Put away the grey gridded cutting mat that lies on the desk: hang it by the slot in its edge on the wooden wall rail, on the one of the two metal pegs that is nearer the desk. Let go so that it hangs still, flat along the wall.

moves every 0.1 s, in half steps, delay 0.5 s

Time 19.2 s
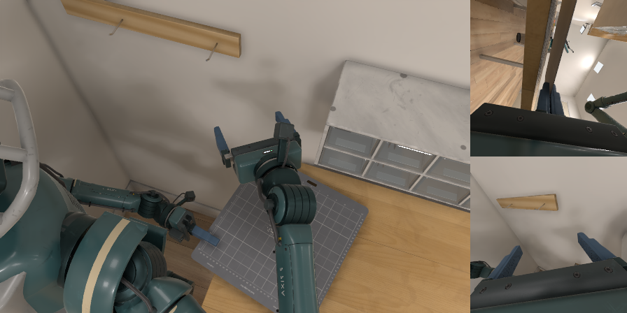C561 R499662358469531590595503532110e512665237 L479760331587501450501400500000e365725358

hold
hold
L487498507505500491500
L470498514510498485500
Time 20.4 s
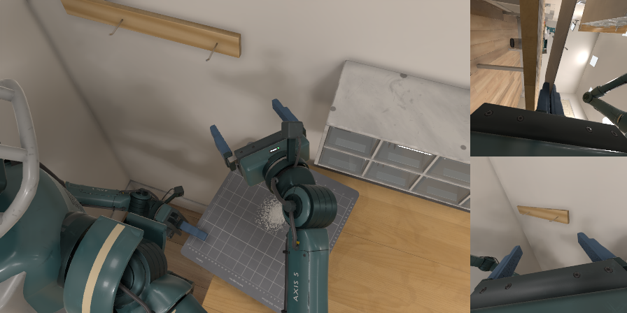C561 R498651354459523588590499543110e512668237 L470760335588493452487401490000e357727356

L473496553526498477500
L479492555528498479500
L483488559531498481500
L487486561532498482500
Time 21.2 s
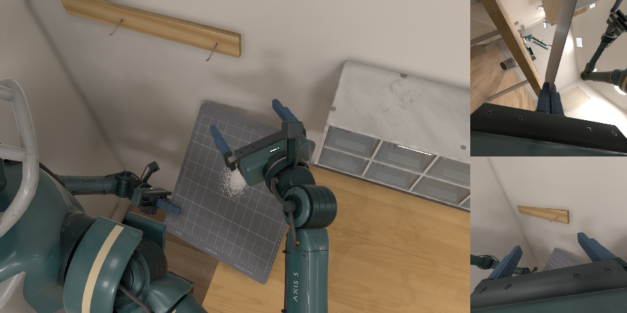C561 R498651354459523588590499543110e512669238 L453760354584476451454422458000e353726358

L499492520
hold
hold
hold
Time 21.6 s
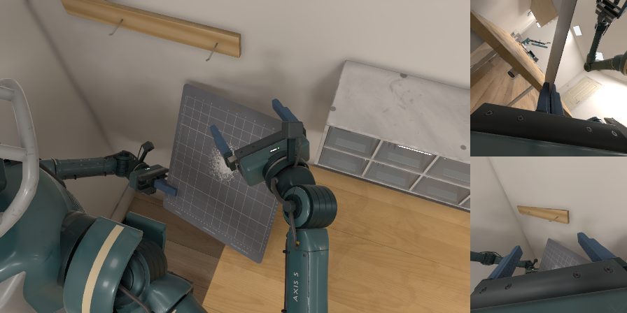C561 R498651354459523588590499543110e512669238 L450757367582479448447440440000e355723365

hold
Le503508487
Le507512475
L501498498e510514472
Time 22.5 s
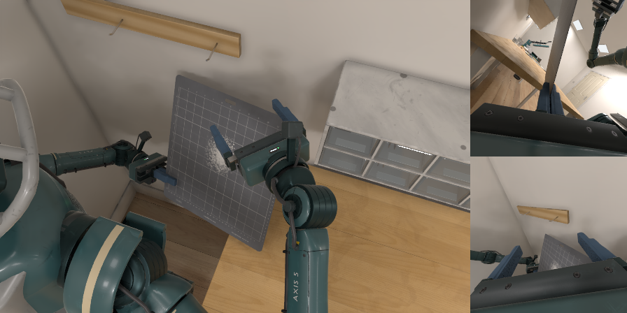C561 R498651354459523588590499543110e512669238 L450755372583481447446447435000e355723365

hold
L502492510505496497500
L505484519514494496500
L507474529521492494500
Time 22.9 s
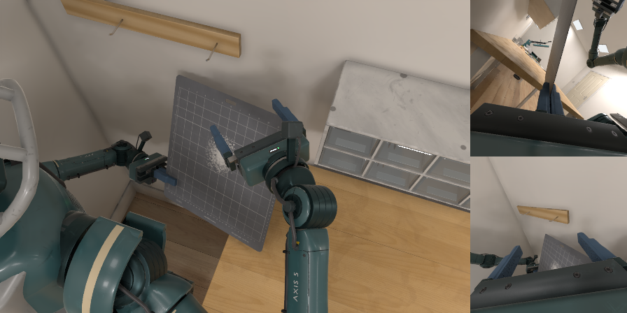C561 R498652354459523588590499543110e512669238 L450755372583481447446447435000e357725360

L510468539526488493500
L513464544529486493500
L513464544529486493500
L512464546528486491500
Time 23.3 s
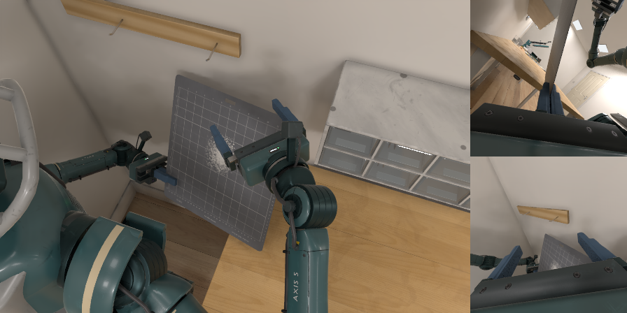C561 R498651355459523588590499543110e512669238 L450755373583481448446448434000e358726358

L512464548528486491500
L512462551528486491500
L512460551528486491500
L511462550525486492500
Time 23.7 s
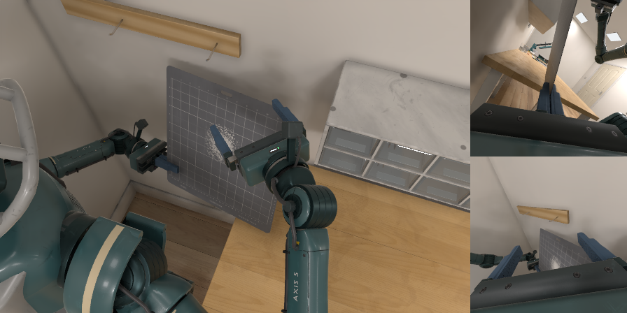C561 R498651354459523588590499543110e512669238 L452748381586487451450463421000e355725361

L509468543521488494500
L506478531514492496500
L504484521508494496500
hold
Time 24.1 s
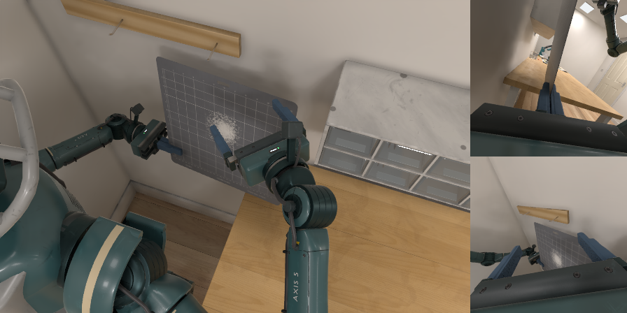C561 R498651354459523588590499543110e512669238 L455741391590493458457483411000e354724364

L500496503501500498500
hold
hold
Le506504492
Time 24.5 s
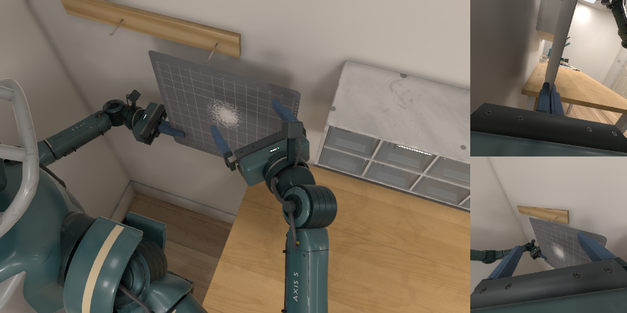C561 R498651354459523588590499543110e512669238 L457735400593495465464499407000e354722367

Le514508483
Le520510478
Le523508478
Le521506481
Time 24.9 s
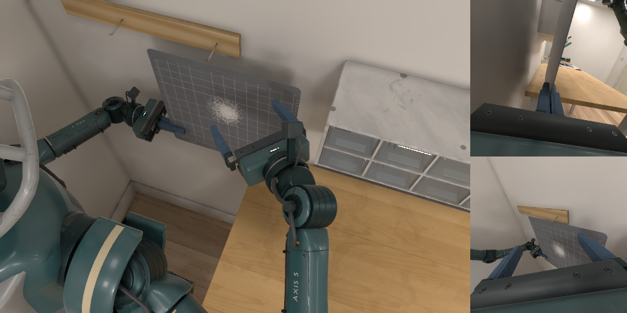C561 R498651354459523588590499543110e512669238 L457733401594496465465502406000e354721368

hold
hold
R497502507497504500496 L489498504
R495504519494508501487 L475496508500498500500
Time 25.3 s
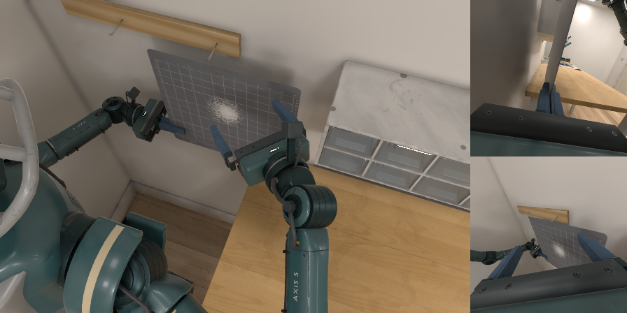C561 R498651354459523588590499543110e512669238 L457733401594496465465502406000e357722365

R491508534490514500500 L464496512497498500500
R488510544487520500487 L463498514
R484512551487522500500 L469498513496500499500
R483512553486524499487 L478498511494500501500
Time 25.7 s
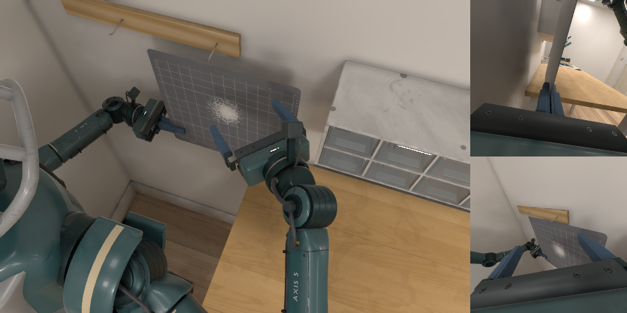C561 R498651354459523588590499543110e512669238 L457733401594496465465501406000e359723363

R480514553484526500500 L489500507493500502500
R481514552486526501487 L496500505493500502500
R481514549487526500500 L500504503494500501500
R481516546487528500488 L502506501494500501500
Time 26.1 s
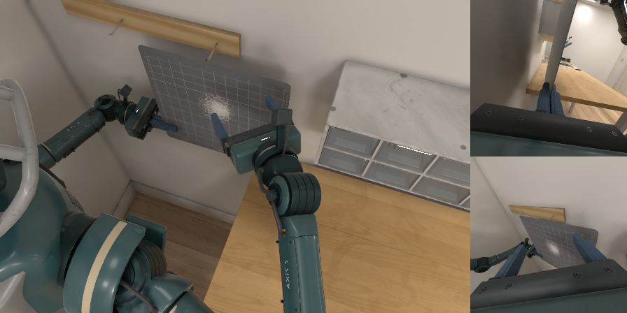C561 R496653361467529590594501534088e516663241 L451733403594496466466500406000e354724363

R479518545489528501500 L502506501
R476518542489528501500 L502504501494500501500
R474518538489528501500 L502502501492500501500
R473520537490528500500e506474613 L500500503490500502500
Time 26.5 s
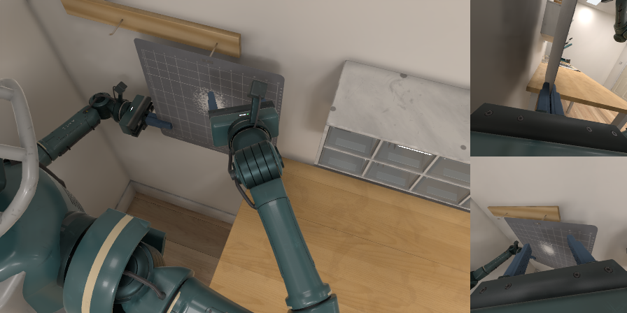C561 R492656372483539590598504517067e524656254 L448733405594496466466495406000e353724364

R469522534490528500500e498476617 L502496504489500504500
R469522532490526500500e488480614 L501494506486500504500
R471522526490524500500e481482603 L500496503487500503500
R475518521493522499500 L500498503492500501500
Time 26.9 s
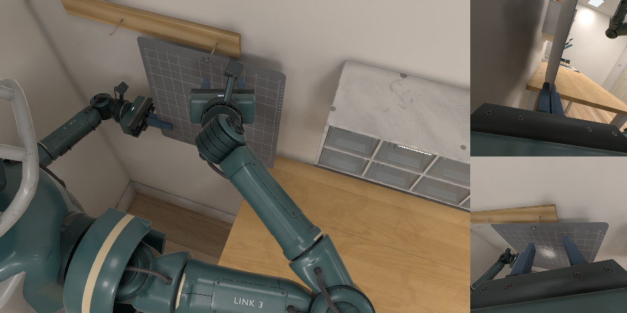C561 R487660382500548588600504497055e531652275 L448734405594496466466492406000e353723364

R480512515496516499500
R488510511496508499500 L500500500
hold
R499502502500502500500
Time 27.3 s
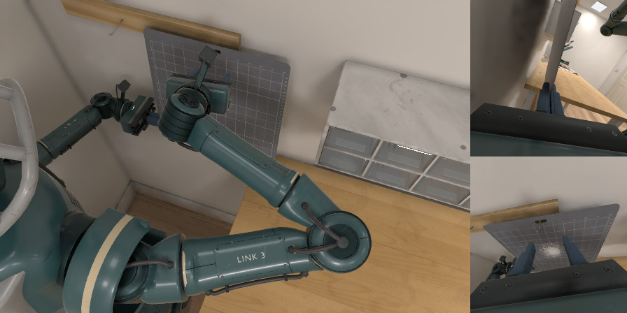C561 R481665389518554582597503477055e531648299 L448734406594496467467483407000e353723365

hold
hold
hold
R502500507 L500500500499500502515
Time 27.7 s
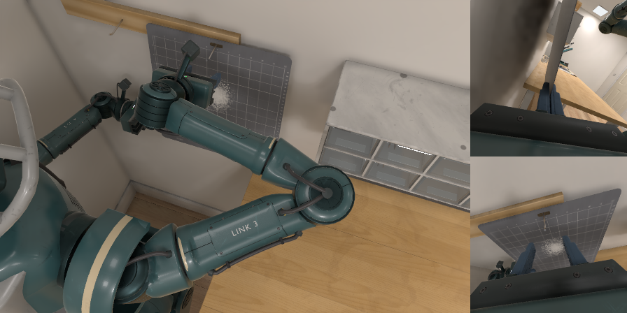C561 R477668393528557577594500466055e527645313 L448734407594496467467479408000e353723365

R507500516 L500504500
R511500527 L497522497500500500500
R514500537 L494544495
R514500540 L491570492
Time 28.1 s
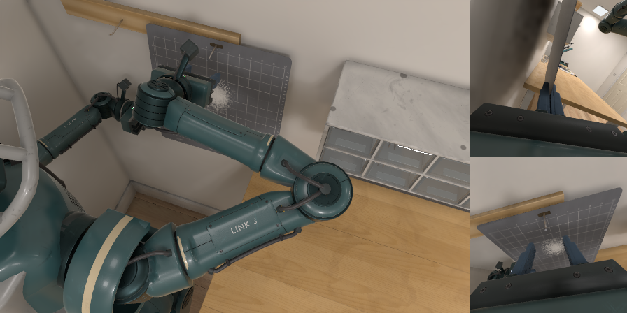C561 R477668393528557577594500465055e526645314 L448734407594496467467479408000e353723365

R514500537498498499500 L488588490500500500523
R513500531 L486590479
R511502527500500500500 L484582466500500500540
R508502522 L486554447500500500540
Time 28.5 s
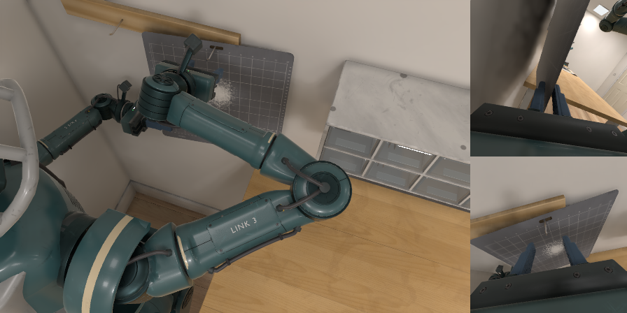C561 R479668397528557577594500465055e526646315 L448737406594496467467479408015e353723365

R506500518 L488526436500500500540
R504498514 L490510446502500501540
R504500511 L492504465502500501540
R504500508 L496502486500500500540
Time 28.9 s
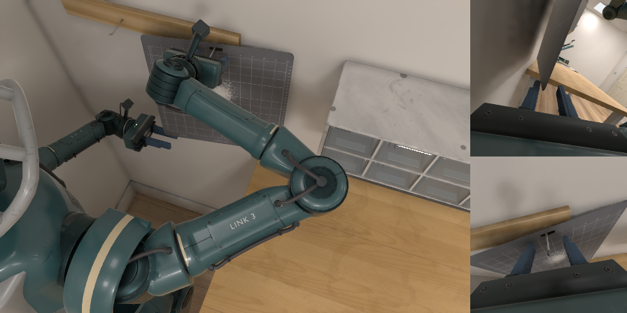C561 R482668405528558576594500466055e525646317 L445754403594496467467479408038e357723365

R502500501 L499500494498500499532
R496494486
R493490471500498500517e505490484 L500500500
R492480447500494500500e513484462
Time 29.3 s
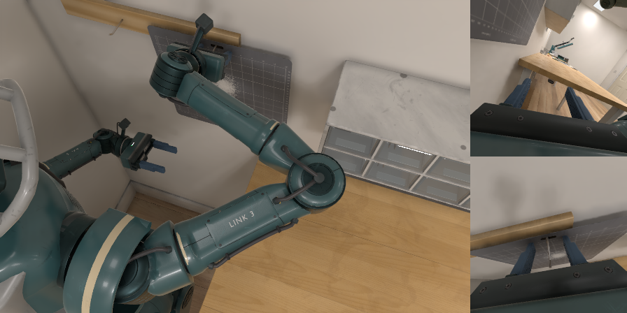C561 R483668408528558577594500465055e525647319 L443760391594496467467479408074e353727356

R495472427500486500540
R504466416500478500536
R510466421500474500537
R511474439500478500500
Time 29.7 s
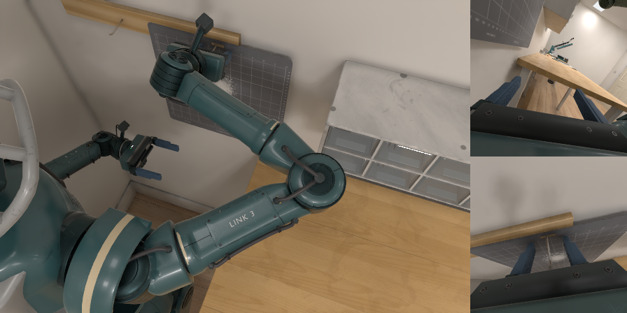C561 R482668407528558577594500466055e525647319 L443760390594496467467479408109e352728354

R507482459498486499500
R502490481498494499500
hold
hold
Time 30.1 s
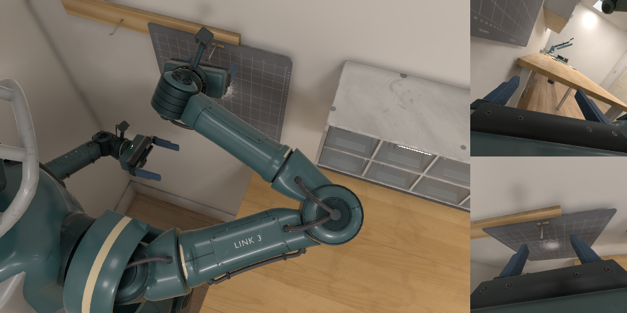C561 R482662392519558579597500477087e529645305 L442760390594496467467479408110e352728354

hold
hold
hold
hold
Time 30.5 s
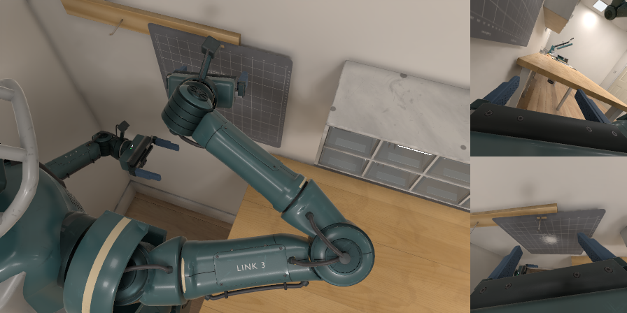C561 R483658384512558581599500486110e531646292 L442760390594496467467479408110e352728354

hold
hold
hold
hold
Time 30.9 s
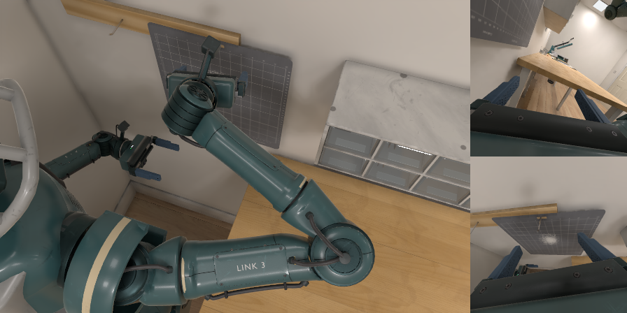C561 R483658384512558581599500485110e531646292 L442760390594496467467479408110e352728354

hold
hold
hold
hold
hold
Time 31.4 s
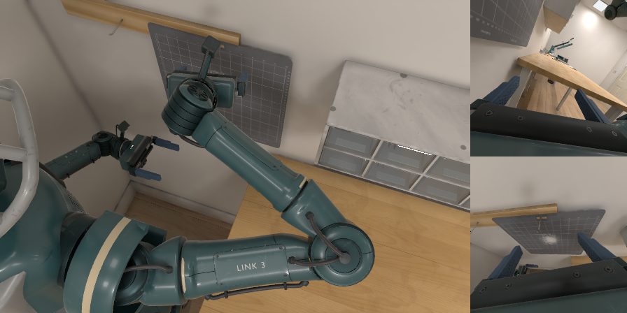C561 R483658384512558581599500485110e531646292 L442760390594496467467479408110e352728354

hold
hold
hold
hold
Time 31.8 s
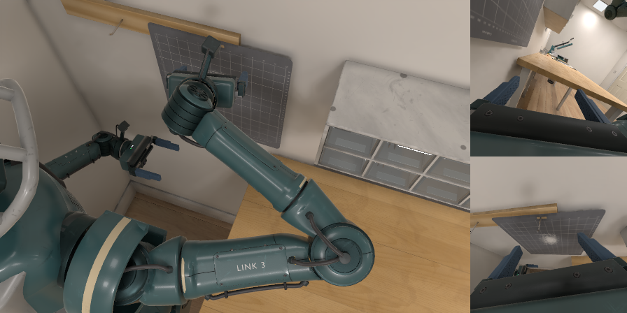C561 R483658384512558581599500485110e531646292 L442760390594496467467479408110e352728354

hold
hold
hold
hold
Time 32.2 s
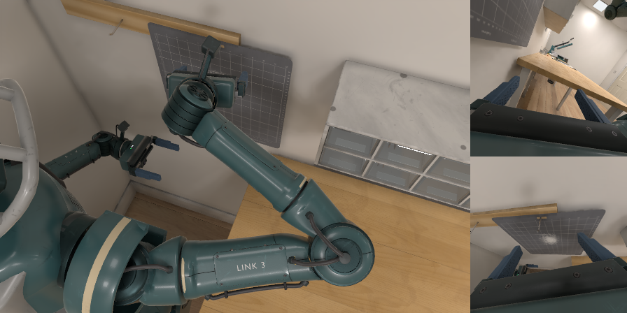C561 R483658384512558581599500485110e531646292 L442760390594496467467479408110e352728354

done
